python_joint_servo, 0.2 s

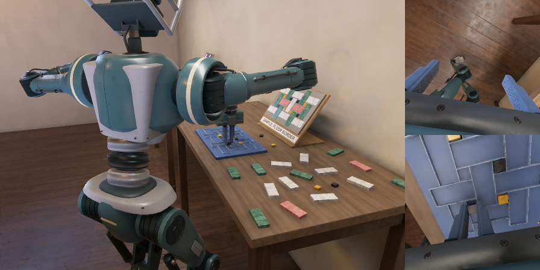R joints 95 39 -109 118 -94 74 33, 378 -132 41, 0 0 -100, 71 -71 0, 15. L joints 133 100 -119 127 -87 105 -90, 293 411 151, 0 0 -100, 86 -50 0, 110. Torso joints 399. Base. Camera -614 -585 485, 81 47 -36, 49 -87 -3
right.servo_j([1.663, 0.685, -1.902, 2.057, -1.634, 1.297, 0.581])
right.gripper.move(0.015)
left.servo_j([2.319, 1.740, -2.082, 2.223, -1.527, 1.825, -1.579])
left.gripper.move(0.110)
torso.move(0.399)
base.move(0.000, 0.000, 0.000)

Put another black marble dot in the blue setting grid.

right.servo_j([1.649, 0.682, -1.910, 2.052, -1.650, 1.287, 0.583])
right.gripper.move(0.000)
